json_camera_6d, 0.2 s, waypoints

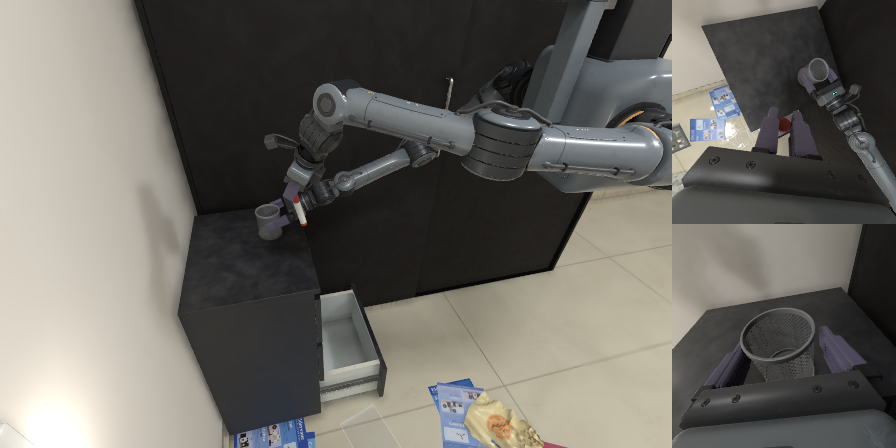R -232 -23 1165, -91 41 -4, -29 -56 78, 94. L -110 -82 843, -39 49 78, 32 -72 61, 19. Base. Camera 733, 0 -81 -59
{"right": {"position": [-0.232, -0.023, 1.165], "rotation": [-0.295, -0.718, -0.630, -0.286, -0.563, 0.776], "gripper": 0.094}, "left": {"position": [-0.110, -0.082, 0.843], "rotation": [-0.864, -0.488, -0.123, 0.322, -0.724, 0.610], "gripper": 0.019}, "base": [0.000, 0.000, 0.000]}

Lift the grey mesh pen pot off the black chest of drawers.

{"right": {"position": [-0.238, -0.020, 1.165], "rotation": [-0.298, -0.717, -0.631, -0.285, -0.564, 0.775], "gripper": 0.094}, "left": {"position": [-0.110, -0.082, 0.844], "rotation": [-0.864, -0.488, -0.123, 0.322, -0.724, 0.610], "gripper": 0.000}, "base": [0.000, 0.000, 0.000]}
